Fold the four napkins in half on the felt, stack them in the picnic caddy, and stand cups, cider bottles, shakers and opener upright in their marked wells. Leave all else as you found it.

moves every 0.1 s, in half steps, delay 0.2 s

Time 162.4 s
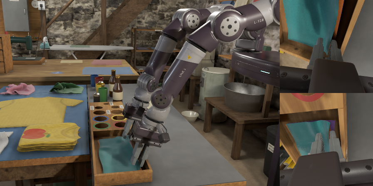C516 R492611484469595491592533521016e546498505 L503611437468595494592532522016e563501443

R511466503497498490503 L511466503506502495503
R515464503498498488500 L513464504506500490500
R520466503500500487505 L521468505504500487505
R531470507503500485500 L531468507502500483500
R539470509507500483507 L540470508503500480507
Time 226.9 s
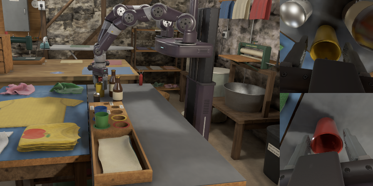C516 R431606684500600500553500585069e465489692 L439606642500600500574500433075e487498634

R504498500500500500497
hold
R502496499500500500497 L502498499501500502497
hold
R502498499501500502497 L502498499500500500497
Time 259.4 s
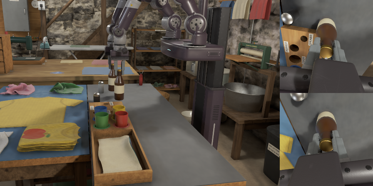C516 R458573645500600500597500523026e493457660 L474573601500600500597500523027e513457598

R487484500 L539484502
R487488500 L539488502
R487492500 L538490503
R487494500 L538492503
R489494501 L533494503
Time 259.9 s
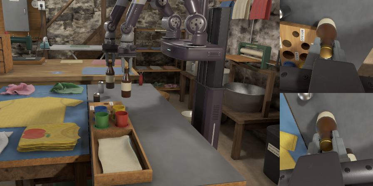C516 R454570645500600500597500523026e492457661 L485570602500600500597500523027e519452598

R496494500 L521496501
L509496500
hold
hold
hold
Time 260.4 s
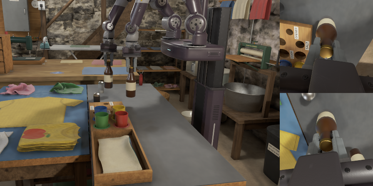C516 R452570645500600500597500523026e492457661 L489570602500600500597500523027e521450599

B500505500
B500515500
B500526500
B500535501
B500544501
B500551501
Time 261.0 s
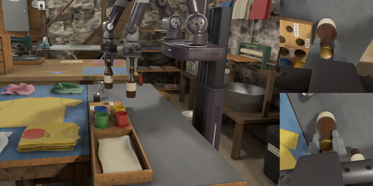C516 R454570638500600500597500523026e494457651 L490570595500600500597500523027e523450588

B500557501
R501496502 B500561501
B501565501
B501567502
B500566502
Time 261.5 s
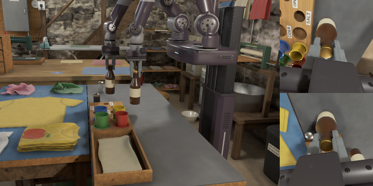C516 R460570607500600500597500523026e500457619 L497570565500600500597500523027e530450557

B500564501
B500560501
B500555501
B500548501
B500540501
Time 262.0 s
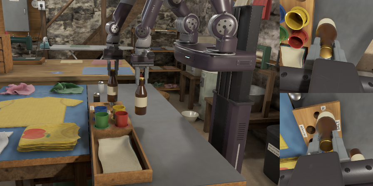C516 R468570572500600501597500524026e508457586 L506570529500600500597500524027e538450524

B500531501
L501496506 B500521500
B500510500
hold
hold
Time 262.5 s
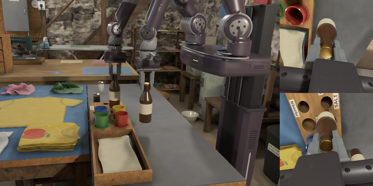C516 R472570554500600501597500524026e511457571 L510570511500600501597500524027e542451509

hold
hold
R504494495500500500500
hold
hold
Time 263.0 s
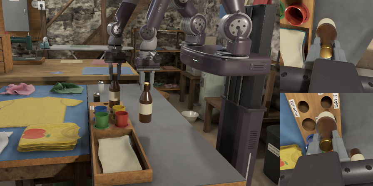C516 R472570555500600500597500524026e511457571 L509570512500600500597500524027e542451509

hold
hold
hold
hold
hold
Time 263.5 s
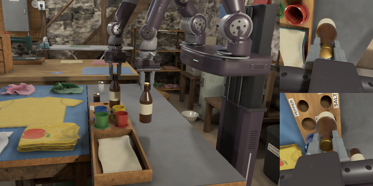C516 R472570555500600500597500524026e511457571 L509570512500600500597500524027e542450509

hold
hold
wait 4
R494496497
R484496490
R478496489
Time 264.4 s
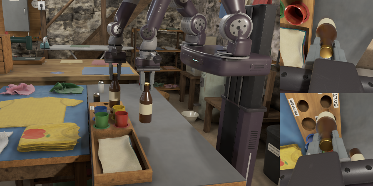C516 R471570554500600500597500524026e511458571 L510570512500600500597500524027e542450509

R477496487
R476496485
R476496483
R473496483498502501500
R476496483
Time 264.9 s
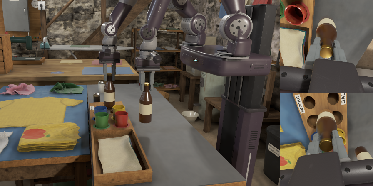C516 R464570550500600500597500524026e508462569 L509570512500600500597500524027e542450509

R476496483
R478498484501500502500
R484500486
R486502487
R487506489
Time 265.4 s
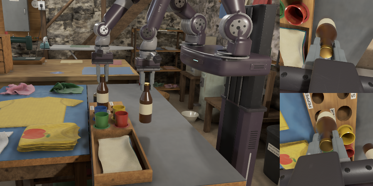C516 R458570546500600500597500523026e505467567 L509570512500600500597500524027e542450509

R491508491
R497504495
R502498499
hold
hold
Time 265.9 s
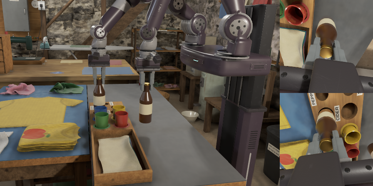C516 R455573544500600500597500523026e504470566 L509570512500600500597500524027e542450509

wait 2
R501500502
R503504501
R503504501
R503504501
R503504501
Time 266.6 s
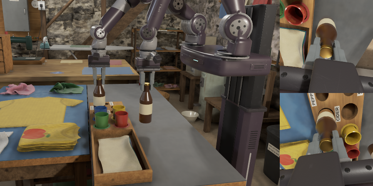C516 R455574544500600500597500523026e503471566 L509570512500600500597500524027e542450509

R503502501
R503500501
hold
hold
hold
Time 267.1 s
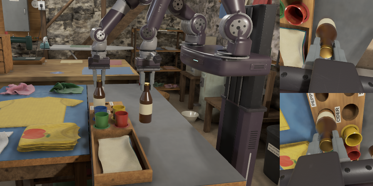C516 R455576544500600500597500523026e503473565 L509570512500600500597500524027e542450509

hold
hold
R503494501
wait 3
R504502500
R504508500
R503510501
R503512501
R503512501
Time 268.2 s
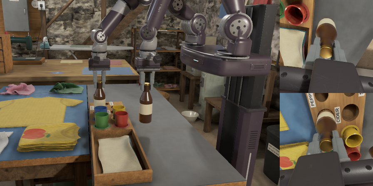C516 R455578544500600500597500523026e502474565 L509570512500600500597500524027e542450509

R503510501
hold
R503498501
R503496501
hold
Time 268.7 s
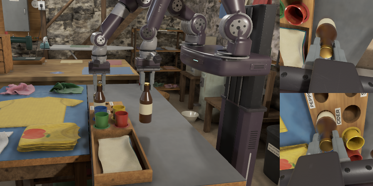C516 R455581544500600500597500523026e502476565 L509570512500600500597500524027e542450509

R503498501500500500520
hold
hold
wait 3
R503478501
R503458501
